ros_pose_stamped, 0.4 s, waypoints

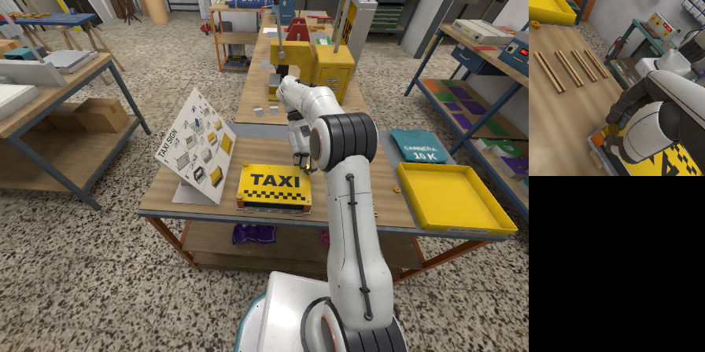R 591 114 96, -5 -4 -100, -82 -57 6, 19, tips 21 44 177, 34 85 179, 9 84 178, -14 57 94, -31 56 84. Base. Head 11 51. Camera 17 172 708, 62 12 -78, 20 -98 0
pose: {position: {x: 0.5910, y: 0.1141, z: 0.0961}, orientation: {x: 0.885, y: -0.465, z: -0.011, w: 0.027}}
gripper: {position: 0.0190}
thumb: {thumb_x: 0.0209, thumb_y: 0.0443, thumb_z: 0.1766}
index: {index_x: 0.0338, index_y: 0.0848, index_z: 0.1786}
middle: {middle_x: 0.0090, middle_y: 0.0845, middle_z: 0.1783}
ring: {ring_x: -0.0140, ring_y: 0.0573, ring_z: 0.0939}
little: {little_x: -0.0306, little_y: 0.0555, little_z: 0.0841}
base: {forward: 0.0000, left: 0.0000, turn_left: 0.000}
head: {pan: 0.200, tilt: 0.887}

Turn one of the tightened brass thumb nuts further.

pose: {position: {x: 0.5917, y: 0.1151, z: 0.0959}, orientation: {x: 0.861, y: -0.508, z: -0.007, w: 0.028}}
gripper: {position: 0.0000}
thumb: {thumb_x: 0.0244, thumb_y: 0.0783, thumb_z: 0.1656}
index: {index_x: 0.0316, index_y: 0.0696, index_z: 0.1735}
middle: {middle_x: 0.0080, middle_y: 0.0725, middle_z: 0.1723}
ring: {ring_x: -0.0139, ring_y: 0.0573, ring_z: 0.0879}
little: {little_x: -0.0294, little_y: 0.0567, little_z: 0.0790}
base: {forward: 0.0001, left: 0.0000, turn_left: 0.000}
